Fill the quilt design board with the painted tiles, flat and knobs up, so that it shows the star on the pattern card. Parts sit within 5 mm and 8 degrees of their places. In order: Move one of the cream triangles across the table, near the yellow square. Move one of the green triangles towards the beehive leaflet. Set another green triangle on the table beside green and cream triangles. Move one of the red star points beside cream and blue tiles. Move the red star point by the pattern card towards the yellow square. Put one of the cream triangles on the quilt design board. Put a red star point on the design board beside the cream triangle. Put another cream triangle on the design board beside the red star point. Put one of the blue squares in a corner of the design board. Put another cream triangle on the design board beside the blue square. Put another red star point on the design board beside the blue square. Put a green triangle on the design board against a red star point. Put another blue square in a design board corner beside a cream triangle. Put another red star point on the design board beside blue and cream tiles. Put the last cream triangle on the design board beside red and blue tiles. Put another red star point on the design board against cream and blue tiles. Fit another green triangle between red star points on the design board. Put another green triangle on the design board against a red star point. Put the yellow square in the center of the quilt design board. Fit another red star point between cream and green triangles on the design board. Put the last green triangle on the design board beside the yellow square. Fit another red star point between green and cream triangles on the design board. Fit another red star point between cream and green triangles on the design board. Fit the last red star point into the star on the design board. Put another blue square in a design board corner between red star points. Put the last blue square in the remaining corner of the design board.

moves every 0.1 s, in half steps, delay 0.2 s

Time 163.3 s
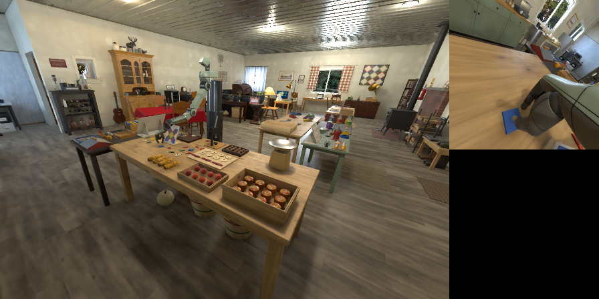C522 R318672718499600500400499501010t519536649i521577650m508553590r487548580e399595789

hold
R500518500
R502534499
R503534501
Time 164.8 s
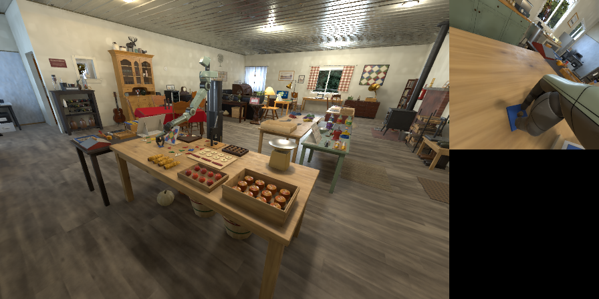C522 R319679718499600500400499501007t520537649i521575650m508553590r487548580e398593787

Rt500505500i500494500
Rt500501500i500498500
Rt500505498i500496498m500500498r500500499
Rt501506498i501495498m500499496r500500496
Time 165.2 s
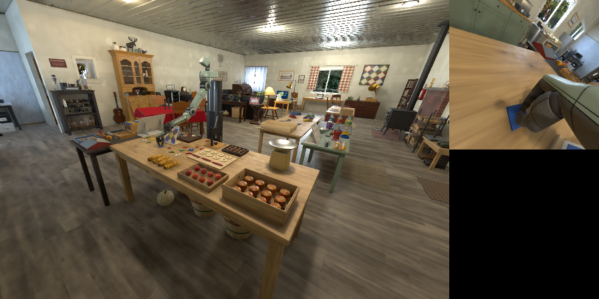C522 R319679718499600500400499501000t519542650i521570651m508553590r487548580e398593787

R500486500t500508498i501493498
R500458500m500500496r500500496
R500428500m500500496r500500497
R503408501m500500496r500500497
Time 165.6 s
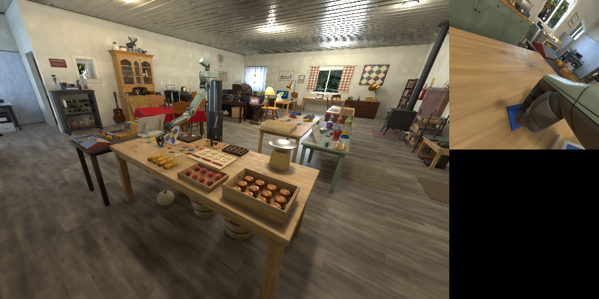C522 R319677718499600500400499501000t519543649i521569651m508552586r487548576e399594789

R502396499
R502392499t501506498i501493498m500501497r500501498
R502388504502498499500
R506390513502496499500
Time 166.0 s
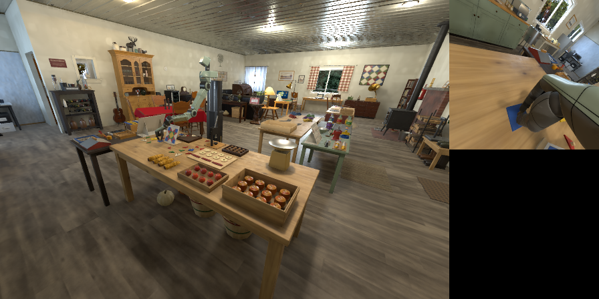C522 R319656718498600499400498501000t519543649i521569651m508552582r487548573e401598792

R514398527502494499500
R521412543502490499500
R527428556501488497500
R532444569501484497500
